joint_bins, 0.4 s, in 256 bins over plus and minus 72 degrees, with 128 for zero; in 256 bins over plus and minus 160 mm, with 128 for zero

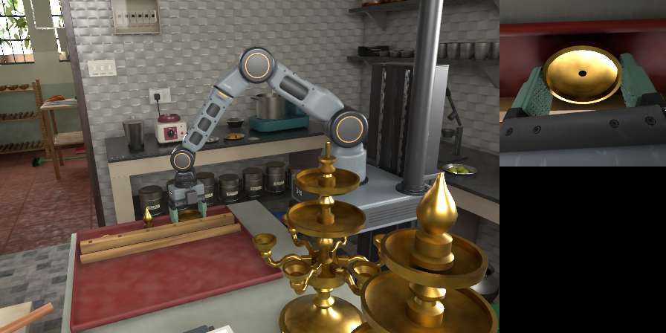R joints 18 48 98 0 35 64, 514 -146 23, 0 0 -100, -99 -15 0, 79. Torso joints 569. Base. Camera 727 946 528, -34 -89 -31, -93 37 -3

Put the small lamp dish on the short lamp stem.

124 109 136 128 140 132 188 128 128 128 128
